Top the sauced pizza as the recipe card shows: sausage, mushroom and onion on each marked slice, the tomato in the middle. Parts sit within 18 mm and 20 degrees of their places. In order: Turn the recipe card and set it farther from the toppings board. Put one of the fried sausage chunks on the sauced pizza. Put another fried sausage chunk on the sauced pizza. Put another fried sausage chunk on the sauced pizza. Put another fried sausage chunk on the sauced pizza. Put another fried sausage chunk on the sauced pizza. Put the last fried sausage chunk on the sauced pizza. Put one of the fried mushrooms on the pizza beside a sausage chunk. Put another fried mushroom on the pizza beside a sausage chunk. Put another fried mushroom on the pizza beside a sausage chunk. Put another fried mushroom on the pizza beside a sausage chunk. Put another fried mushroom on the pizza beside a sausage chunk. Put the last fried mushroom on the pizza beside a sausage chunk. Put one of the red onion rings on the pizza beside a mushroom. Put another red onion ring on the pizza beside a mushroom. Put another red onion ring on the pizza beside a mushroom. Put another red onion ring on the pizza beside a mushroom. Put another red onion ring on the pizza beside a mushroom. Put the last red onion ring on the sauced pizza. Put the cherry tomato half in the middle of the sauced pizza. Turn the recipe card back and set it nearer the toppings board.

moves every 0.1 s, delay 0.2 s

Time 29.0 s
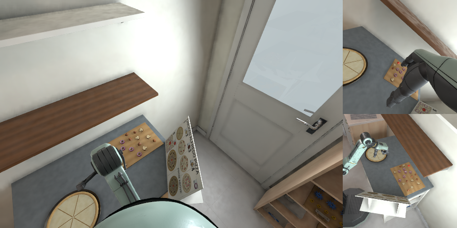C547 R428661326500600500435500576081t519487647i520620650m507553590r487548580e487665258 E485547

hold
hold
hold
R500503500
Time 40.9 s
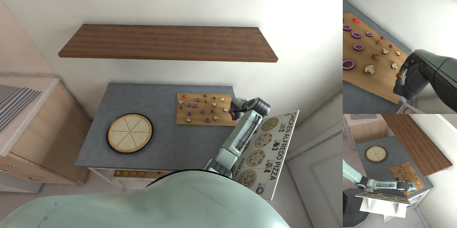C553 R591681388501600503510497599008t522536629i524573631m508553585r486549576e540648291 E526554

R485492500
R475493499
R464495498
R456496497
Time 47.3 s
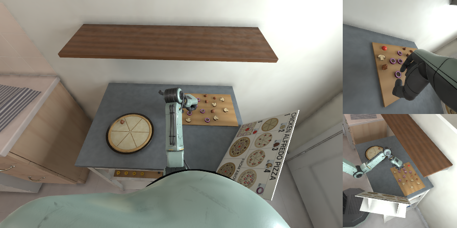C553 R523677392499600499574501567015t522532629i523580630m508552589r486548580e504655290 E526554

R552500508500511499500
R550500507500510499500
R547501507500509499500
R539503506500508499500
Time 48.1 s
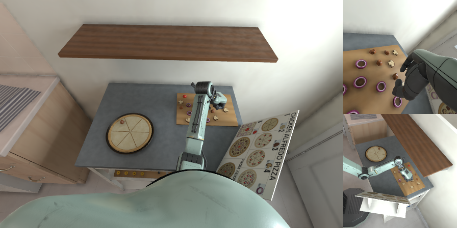C553 R563678397499600500589501545015t522532629i523580630m508552589r486548580e518649301 E526554

hold
hold
hold
R502509502501500498500
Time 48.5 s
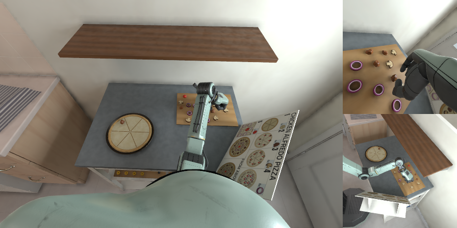C553 R565680398500600500590500544015t522532629i523580630m508552589r486548580e519648301 E526554

R504518503502500497500
R503521502501500498500
R501518501
R500513500
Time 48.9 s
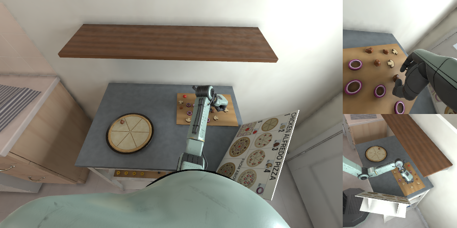C553 R566685399502600501590497544015t522532629i523580630m508552589r486548580e518649300 E526554

R500508500
R500504500
hold
Rt500502500i500499500
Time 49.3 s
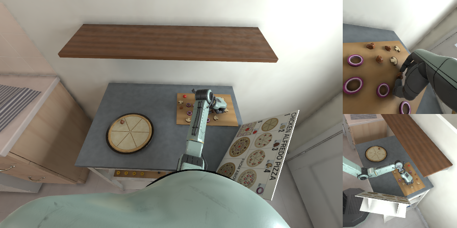C553 R566690399503600501590497544015t522532629i523580630m508552589r486548580e518650299 E526554

Rt500505500i500496500
hold
Ri500496500
Ri500496500
Rt500501500i500496500
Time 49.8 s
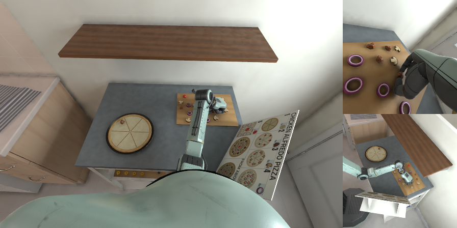C553 R566690399503600501590497544010t522536628i523577630m508552589r486548580e518650299 E526554

Rt500502500i500495500
Rt500499500i500499500
Rm500500498r500500498
Rm500500497r500500497
Rt500502499i500498499m500500497
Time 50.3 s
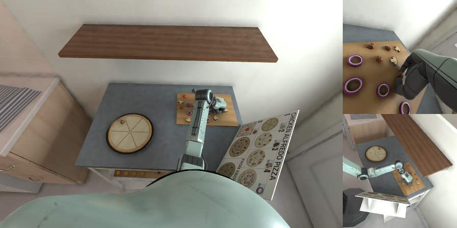C553 R566690399503600501590497544007t522537629i524574631m508552589r486548580e518650299 E526554

Rm500500498r500501498
R500500500i500499500
R500497500m500500499
R500493500r500500499
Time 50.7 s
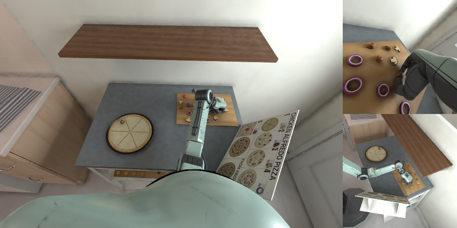C553 R566690399503600501590497544007t522537628i524573630m508553586r486549577e518650299 E526554

R500487500
R500483500
R500482500
R500484500
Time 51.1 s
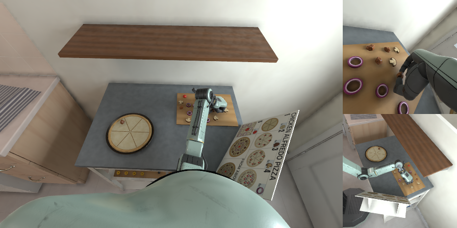C553 R566687399503600501590497544007t522537628i524574631m508553585r486549575e518650299 E526554

R500491500
hold
R500500500
hold
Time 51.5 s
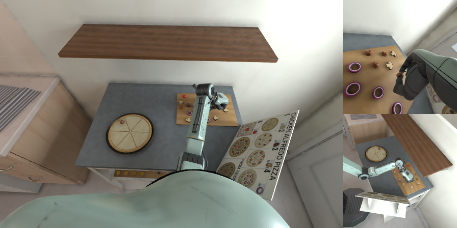C553 R566681399503600501590497544007t522537628i524574631m508553585r487549575e519649301 E526554

hold
R498497499499500501500
R494493499499500503500
R485492499
R475493497499500501500
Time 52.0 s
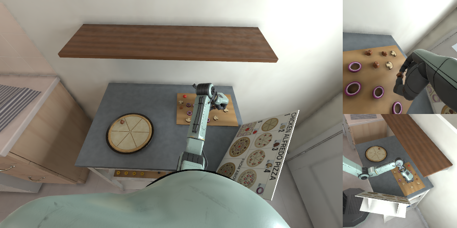C553 R565680399502600501590498544007t522537628i524574631m508553585r487549575e519648301 E526554

R463495495
R456496494
R451498493
R449499493
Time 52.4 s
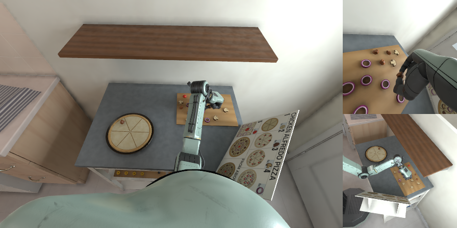C553 R554677397500600500590500544007t522537628i524574631m508553585r487549575e515649300 E526554

R447501492
R447500493500499500500
R447500493
R447500493
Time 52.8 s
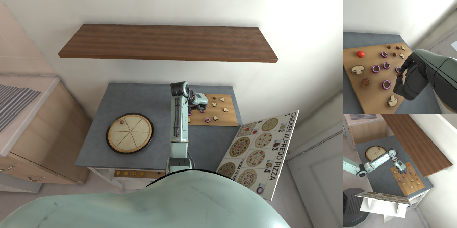C553 R532677394500600500590500544007t522537628i524574631m508553585r487549575e506652297 E526554

R447500493
R447500493
R447500493499499501500
R447500493
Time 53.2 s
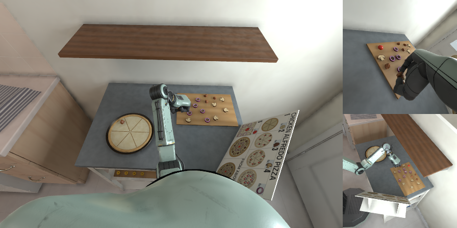C553 R509677391501600501589499545007t522537628i524574631m508553585r487549575e497653295 E526554

R448500493
R448500493
R447500493
R448500493
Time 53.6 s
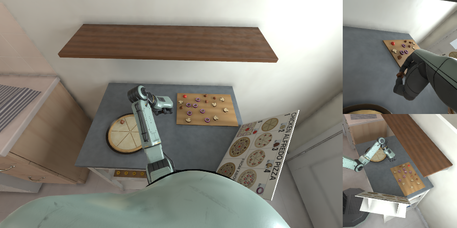C553 R485677387501600500589499545007t522537628i524574631m508553585r487549575e487651295 E526554

R450502493
R453504493500499501500
R459509494
R468514496
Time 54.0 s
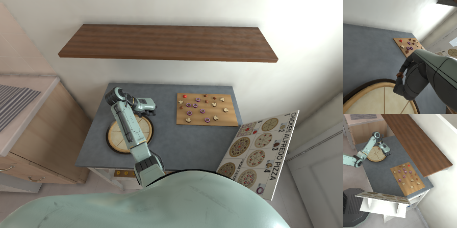C553 R462677384501600500589499545007t522537628i524574631m508553585r487549575e477648296 E526554

R481518498
R493519499
R499516499
R501510500t500501500
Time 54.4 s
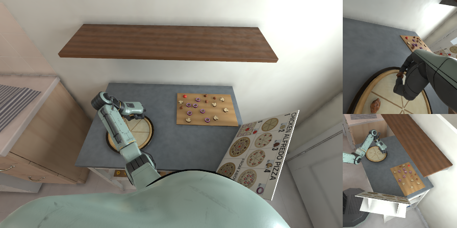C553 R448683382500600500589500546007t522537628i524574631m508553585r487549575e471646296 E526554

R501505500t500501500
R500503500t500499500i500501500
hold
Rt500499500i500502500
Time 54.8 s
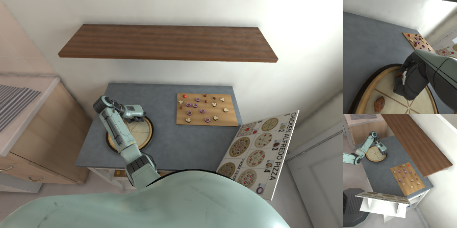C553 R448688382500600500589500546007t522537628i524574631m508553585r487549575e471646295 E526554

Rt500498500
Rt500497500i499503500
Rt500498500i499503500
Rt500500499i499503500
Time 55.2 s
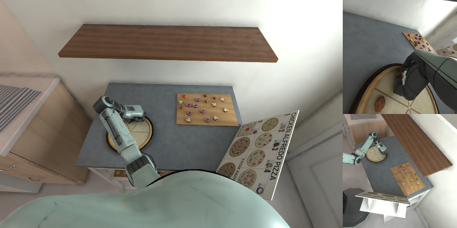C553 R447688382500600500589500546009t522536628i524575631m508553585r487549575e471646295 E526554

R501499500t500501500
R501495500
R500490500i500501500m500500501r500500501
R502483501m500500502r500500503
